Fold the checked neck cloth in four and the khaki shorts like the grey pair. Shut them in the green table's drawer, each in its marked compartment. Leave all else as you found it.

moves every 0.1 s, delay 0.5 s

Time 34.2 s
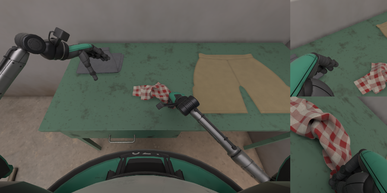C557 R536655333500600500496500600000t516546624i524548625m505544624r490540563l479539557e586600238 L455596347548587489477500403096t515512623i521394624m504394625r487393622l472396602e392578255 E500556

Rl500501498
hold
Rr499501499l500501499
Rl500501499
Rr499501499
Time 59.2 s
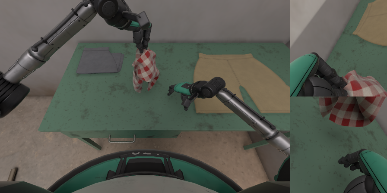C557 R541639332502600495441505580096t515490623i521602625m504605626r487605622l472602604e604587247 L499578354505600506438508422000t515463626i521449626m504449626r488453622l473451609e413564293 E500556

R501484506492504514500t500503500i500489500m500489500r500489500l500497499 L502490498500508500500
R502484507492504514500t500502500i500496500m500495500r500495500l500497500 L503490498500509500500e500492503
R502485506493505514500t500498500i500499500m500499500r500497500 L502490497500509500500
R502485506493505515500t500506499i500497499m500498499l500498500 L501490497500509500500
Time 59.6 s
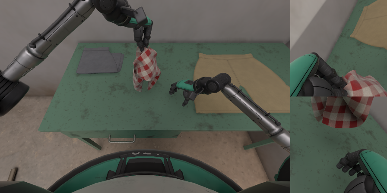C557 R542635333491599489443503582066t515509625i521590626m504590626r487590622l473587610e605586247 L499575354506600506433509427000t515463626i521449626m504449626r488453622l473451609e413563293 E500556

R501487505493505515500t500501500i500497500m500498500 L501491497500508500500
R500487506493504514500t500505499i500497499r500499500 L502491498500508500500
R500488506492504514500t501510498i500494499m500496499 L502491498500509500500
R500487507493505515500t500499500i500499500m500499500 L502492498500509500500
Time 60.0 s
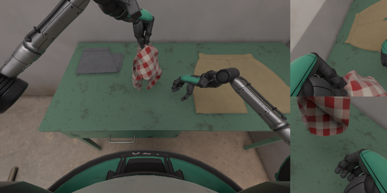C557 R541628335471594480448501585044t515517625i521577626m504576626r487577622l473579609e605585249 L500571353507600506425509435000t515463626i521449626m504449626r488453622l473451609e413561294 E500556

R499488506494505515500i500502501m500501500 L502492498500508500500
R497489505494504515500i500503501 L502492498500508500500
R495489505494504515500 L502491498500508500500
R494489506494504515500 L502492498500508500500
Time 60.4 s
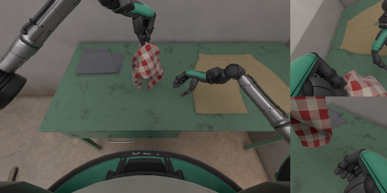C557 R541622337451583474453500588040t515520624i521575625m504575625r488575622l473577609e604586250 L501568352507600505417509445000t515463626i521449626m504449626r488453622l473451609e414559295 E500556

R493490506494504515500 L501492498500508500500
R491491506494504515500 L501493498500508500500
R490491506494505515500 L502492498500508500500
R490491505494505515500 L502493498500508500500
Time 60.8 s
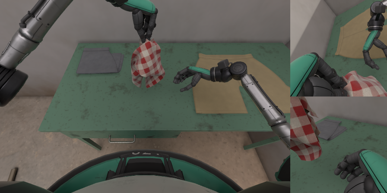C557 R540617340433568471459499591039t515520624i521574626m504574625r488575622l473577609e601588251 L502565351508600504411509455000t515463626i521449626m504449626r488453622l473451609e415557297 E500556

R490492505495504514500 L502493497500508500500
R490494504496503513500 L501495498500506500500
R491495504496503510500 L501496499500505500500
R494496503497502507500 L501497499499504500500
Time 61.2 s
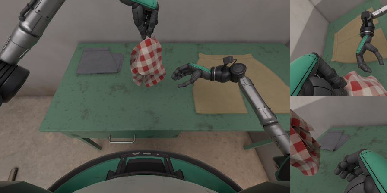C557 R536612342418549470465499594040t515519624i521574626m504575625r488575622l473577609e596591251 L502562350508600503406509466000t515463626i521450626m504449626r488453622l473451609e417556298 E500556

R496497502498502505500 L501497499499503500500
R498498501499501503500
hold
hold
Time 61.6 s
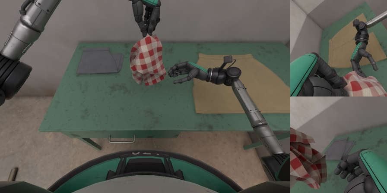C557 R532608345409529472471499596040t515519624i521574626m504575625r488575622l473577609e591595252 L503559349508600502403509476000t514463626i521450626m504449626r488453622l473451609e419554299 E500556

hold
hold
hold
hold
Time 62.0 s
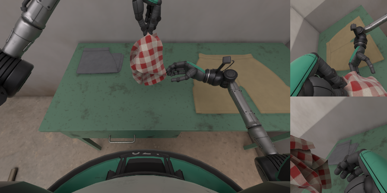C557 R530607346406521474473500596040t515519624i521574626m504575625r488575622l473577609e589596252 L504558349508600501402508480000t514463626i521450626m504449626r488453622l473451609e420554300 E500556

hold
hold
hold
hold
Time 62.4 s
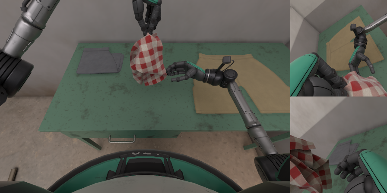C557 R530607346406521474473500596040t515519624i521574626m504575625r488575622l473577609e589596252 L504558349508600501402508480000t514463626i521450626m504449626r488453622l473451609e420554300 E500556

hold
hold
R499503499500501501500
R499507498500501502500
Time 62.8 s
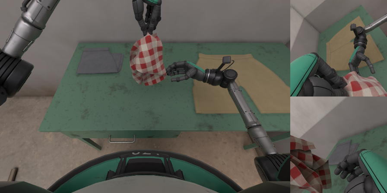C557 R530607346406521474473500596040t515519624i521574626m504575625r488575622l473577609e588596252 L503558349508600501402508480000t514463626i521450626m504449626r488453622l473451609e420554300 E500556

R497513496499502503500
R496516495499502504500
R493519494499503505500
R491519494499503505500
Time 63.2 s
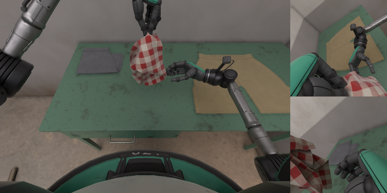C557 R530607346406521474473500596040t515519624i521574626m504575625r488575622l473577609e589596252 L503558349508600501402508480000t514463626i521450626m504449626r488453622l473451609e420554300 E500556

R490518494498503506500
R490515495498503506500
R488513496499503505500e490506494
R487509496499503505500
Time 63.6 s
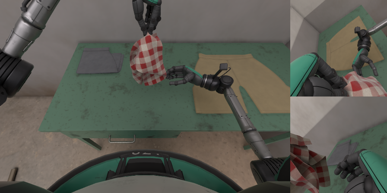C557 R529611344404517476475500597040t515519624i521574626m504575625r488575622l473577609e586598249 L503558349508600501402508480000t514463626i521450626m504449626r488453622l473451609e420554300 E500556

R484507497499503504500
R481506497499503504500
R477505497500503503500
R477504498500503503500
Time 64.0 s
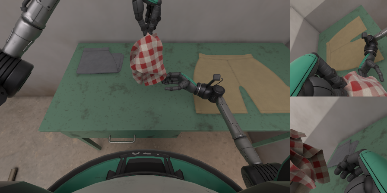C557 R524619342402508480480500598040t515519624i521574626m504575625r488575622l473577609e580601246 L503558349508600501402508480000t514463626i521450626m504449626r488453622l473451609e420554300 E500556

R479502499499503503500
R483501499499503504500e492502497
R486497499e498500497
R490492499
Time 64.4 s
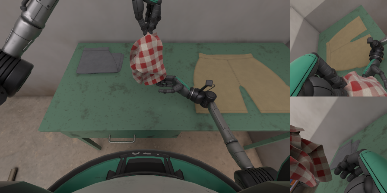C557 R517621341401501484484500599040t515519624i521574626m504575625r488575622l473577609e575603244 L503558349508600501402508480000t514463626i521450626m504449626r488453622l473451609e420554300 E500556

R493486500
R495483499
R497484500
R498489500
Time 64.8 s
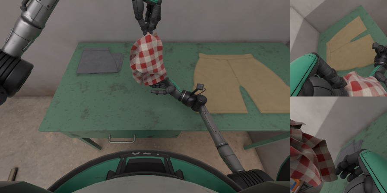C557 R509622341401497488488500599040t515519624i521574626m504575625r488575622l473577609e570604242 L504558349508600501402508480000t514463626i521450626m504449626r488453622l473451609e420554300 E500556

R499494500
hold
hold
hold
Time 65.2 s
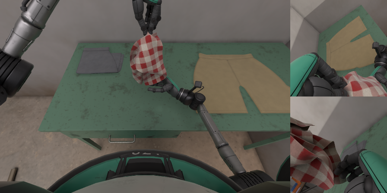C557 R506616341401497488488500599040t515519624i521574626m504575625r488575622l473577609e571604241 L504558349508600501402508480000t514463626i521450626m504449626r488453622l473451609e420554300 E500556

hold
hold
hold
R500497498
R500493497
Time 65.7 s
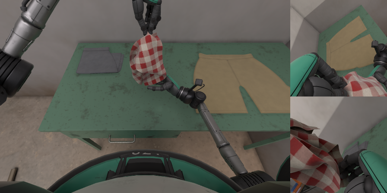C557 R506614341401497488488500599040t515519624i521574626m504575625r488575622l473577609e572604241 L503558349508600501402508480000t514463626i521450626m504449626r488453622l473451609e420554300 E500556

R501491496
R501491496
hold
hold
hold
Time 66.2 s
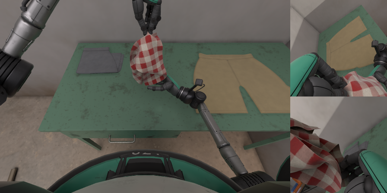C557 R506613340401496489489500599040t515519624i521574626m504575625r488575622l473577609e572604241 L503558349508600501402508480000t514463626i521450626m504449626r488453622l473451609e420554300 E500556

hold
hold
Rt500504500i500495500m500496500r500495500l500496500
Rt500505500i500494500m500495500r500494500l500495500
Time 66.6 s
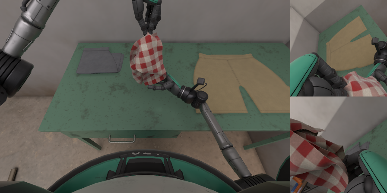C557 R506611339401497489488500599040t515519624i521574626m504575625r488575622l473577609e573604239 L503558349508600501402508480000t514463626i521450626m504449626r488453622l473451609e420554300 E500556

Rt500505500i500494500m500495500r500494500l500495500
Rt500504500i500494500m500495500r500494500l500495500
Rt500504500i500494500m500495500r500494500l500495500
Rt500504500i500494500m500495500r500494500l500495500
Rt500504500i500494500m500495500r500494500l500495500
Rt500504500i500494500m500495500r500494500l500495500
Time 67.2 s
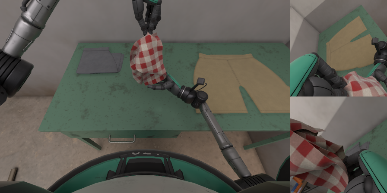C557 R506611339401496488488500599032t515523624i521569626m504571625r488570622l472573609e573604239 L503558349508600501402508480000t514463626i521450626m504449626r488453622l473451609e420554300 E500556

Rt500504500i500494500m500495500r500494500l500495500
Rt500504500i500493500m500495500r500494500l500495500
Rt500505500i500493500m500495500r500494500l500495500
Rt500505500m500495500r500495499l500495500
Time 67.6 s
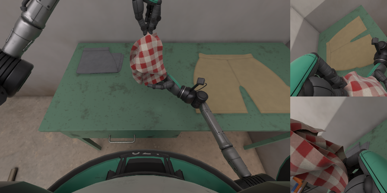C557 R506611339401496488488500599021t515528624i521562626m504565625r488563622l472566609e573604239 L503558349508600501402508480000t514463626i521450626m504449626r488453622l473451609e420554300 E500556

Rt500505500i500496499m500495500r500496499l500495500
Rt500505500i500495498m500495500r500495500l501494500
Rt500505500m500495500l501494500
Rt500506500m500495500r500497500l500495500
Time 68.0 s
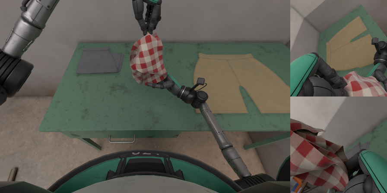C557 R506611339401496488488500599009t515533624i521555626m504558625r487555622l472560609e573604239 L503558349508600501402508480000t514463626i521450626m504449626r488453622l473451609e420554300 E500556

Rt500508500m500495500
Rt500509499
Rt501510497i499496499m500498499
Rt502518494i498490497m500494497
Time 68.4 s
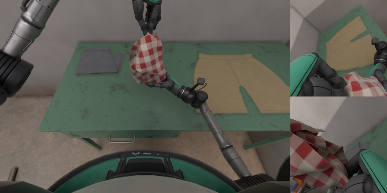C557 R506611339401496488488500599000t515537625i522550625m504552626r487549622l472553609e573604239 L503558349508600501402508480000t514463626i521450626m504449626r488453622l473451609e420554300 E500556

Rt502525491i498486495m500492496
hold
hold
hold
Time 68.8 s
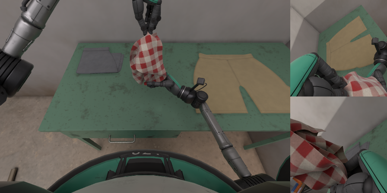C557 R506611339401496488488500599000t514539626i522551626m504549627r487547622l472549609e573604239 L503558349508600501402508480000t514463626i521450626m504449626r488453622l473451609e420554300 E500556

hold
hold
hold
hold
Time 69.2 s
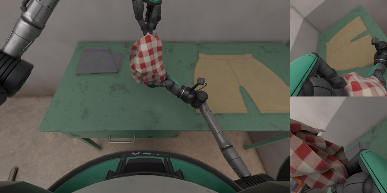C557 R506611339401496488488500599000t514541626i523550625m502548626r487547622l472549609e573604239 L503558349508600501402508480000t514463626i521450626m504449626r488453622l473451609e420554300 E500556

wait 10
R504497500500500498500 L498501500500499500500
R509495500500500497500 L495503500500497500500
R515492500501500494500 L492505500501495500500
R519490499501500492500 L490506500501493500500
R522486500501500491500 L488507500500492500500
R523484500501500491500 L487509500499491500500
R521482501502500490500 L486509501500491500500
R519482501501500490500 L486509501500491500500
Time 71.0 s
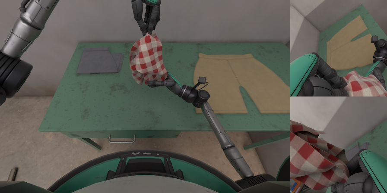C557 R508610339401499488488500599000t514542626i523550625m502548626r487547622l472549609e575603239 L503558349508600501403508478000t514463626i521450626m504449626r488453622l473451609e419554300 E500556

R517481501501500490500 L487509501500491500500
R515480501501500490500 L487509500500491500500
R513478502502500489500 L487508500500491500500
R512477502502500489500 L487508500500492500500
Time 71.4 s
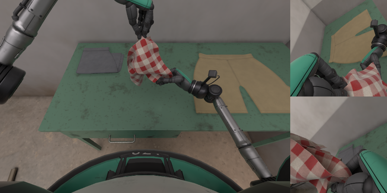C557 R516605339401511489489500599000t514542626i523550625m502548626r487547622l472549609e585600239 L498562349508600503406508467000t514463626i521450626m504449626r488453622l473451609e414556297 E500556

R510476502501500489500 L487508500500492500500
R509475502501500489500 L488508501500492500500
R508473503501499489500 L488508501500492500500
R507472503501499489500 L488508500500492500500
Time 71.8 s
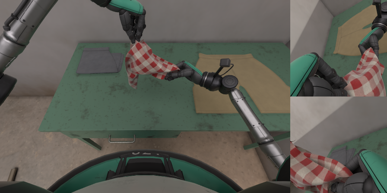C557 R524598340404525489489500599000t514542625i523550625m502548626r487547622l472549609e595594240 L492565350508600504411509456000t515463626i521450626m504449626r488453622l473451609e409559292 E500556

R506473503501500490500 L489507500500492500500
R504476502501500491500 L490506501500493501500
R502481502501500493500 L492504501500495501500
R501486501501500495500 L494503500500496500500
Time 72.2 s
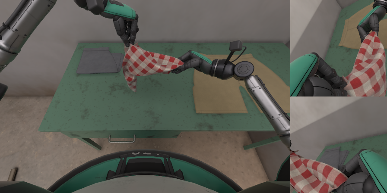C557 R528589341409541490489500599000t514542625i523550626m502548626r487547622l472549609e604587244 L487569350508600505417509445000t515463626i521450626m504449626r488453622l473451609e404560289 E500556

R500492501
hold
L500500500
hold
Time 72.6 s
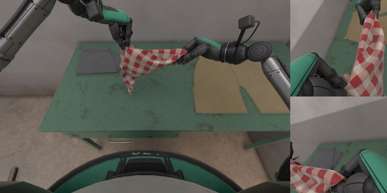C557 R531580342415552490489500599000t514543625i523550626m502548626r487547622l472549609e610580250 L483572350507600506423509437000t515463626i521449626m505449626r488453622l473451609e401561285 E500556

hold
hold
hold
hold
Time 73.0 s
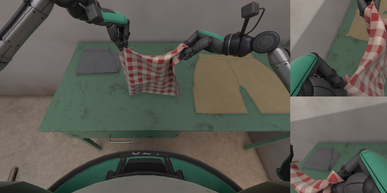C557 R531575343419557491489500599000t514543625i523550626m502548626r487547622l472549609e611578252 L481573350507600506426509434000t515463626i521450626m505449626r488453622l473451609e399561284 E500556

hold
hold
hold
hold
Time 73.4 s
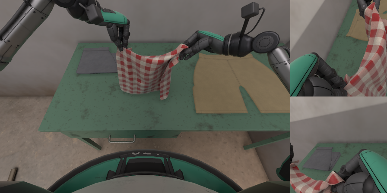C557 R531576343419557491489500599000t514543625i523550626m502548626r487547622l472549609e611578252 L481573350507600506425509434000t515463626i521450626m505449626r488453622l473451609e399561284 E500556

hold
hold
hold
hold
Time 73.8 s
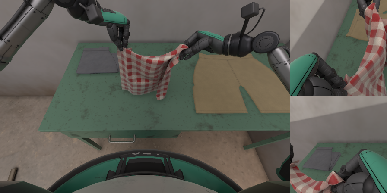C557 R531576343418557491489500599000t514543625i523550626m502548626r487547622l472549609e611578252 L481573350507600506425509434000t515463626i521450626m505449626r488453622l473451609e399561284 E500556

hold
hold
hold
hold
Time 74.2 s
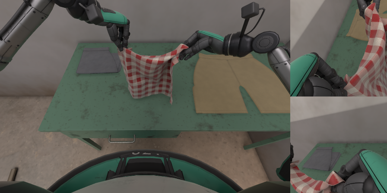C557 R531576343418557491489500599000t514543625i523550626m502548626r487547622l472549609e611578252 L481573350507600506425509434000t515463626i521450626m505449626r488453622l473451609e399561284 E500556

hold
hold
hold
R501499501501500497500 L499499500500498500500
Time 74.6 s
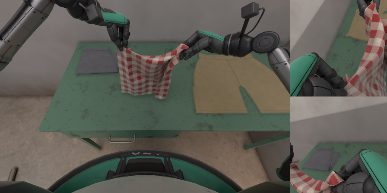C557 R531576343418557491489500599000t514543625i523550626m502548626r487547622l472549609e611578252 L481573350507600506425509434000t515463626i521450626m505449626r488453622l473451609e399561284 E500556

R502497503501501494500 L498499501500497500500
R503495505502501491500 L497498502501494500500
R503495506504501488500 L495497504501492499500e495496498
R504494507505501485500 L494497504501491499500
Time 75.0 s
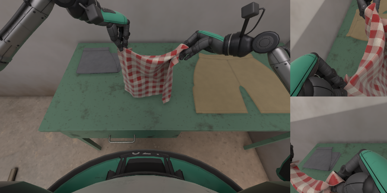C557 R531576343418557491489500599000t514543625i523550626m502548626r487547622l472549609e611578252 L481573350507600506425509434000t515463626i521450626m505449626r488453622l473451609e399561284 E500556

R504493508505502484500 L493496504501491499500
R504492508505502484500 L494496503502491499500
R504493508505502484500 L494497504502490499500
R504494508504502484500 L494497504501490499500
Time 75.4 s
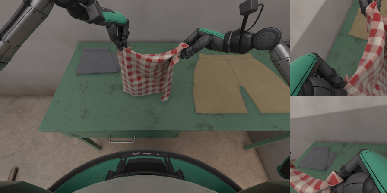C557 R532575344423563492489499599000t514543625i523550626m502548626r487547622l472549609e611576254 L480572351506600507429509431000t515463626i521450626m505449626r488453622l473451609e399561284 E500556

R504493509504502485500 L494497504501490499500
R504493509505502485500m502494497 L494496504501490500500
R504494508505502484500 L494497504501490500500
R504494508505501484500 L494496504502491499500
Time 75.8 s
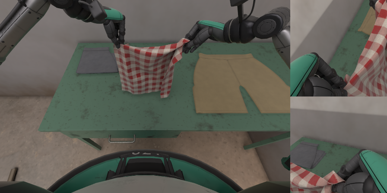C557 R534573347438579499491494599000t514543625i523550626m502548626r487547622l472549609e612572260 L478571352507599509438512422000t515463626i521450626m505449626r488453622l473451609e397560283 E500556

R504494508505501484500 L494497504502491499500
R504495508505502485500 L494496504502491499500
R503495507504502486500 L495497503501491499500
R502496505503501489500 L496497502501493500500
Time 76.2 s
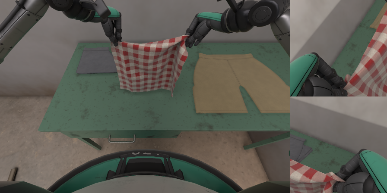C557 R537571351457590506492490599000t514543625i523550626m503548626r487547622l472549609e611568267 L475570354506599512450514414000t515463626i521450626m505449626r488453622l473451609e397560282 E500556

R501497504502501493500t502520492 L497498502500495500500
R501499502501500496500
hold
R501499499500500500500
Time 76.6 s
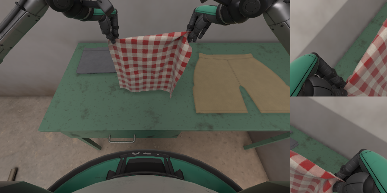C557 R539569355478597513491485598000t514543625i523550626m504548626r487547622l472549609e609565274 L473568356506599515462516409000t515463626i521450626m505449626r488453622l473451609e397560282 E500556

hold
R500500500
hold
R500500500
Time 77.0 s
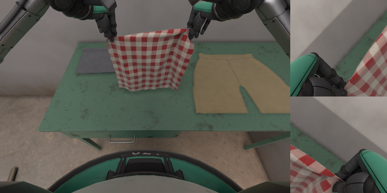C557 R540568357489598516491483598000t514543625i523550626m504548626r487547622l472549609e607564277 L471568357506599516469517406000t515463626i521450626m505449626r488453622l473451609e397560282 E500556

hold
hold
hold
hold
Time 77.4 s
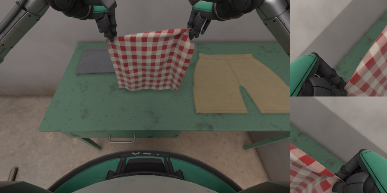C557 R541568357490598516490483598000t514543625i523550626m504548626r487547622l472549609e607564277 L471568357505599516469517406000t515463626i521449626m505449626r488453622l473451609e397560283 E500556

hold
hold
hold
hold
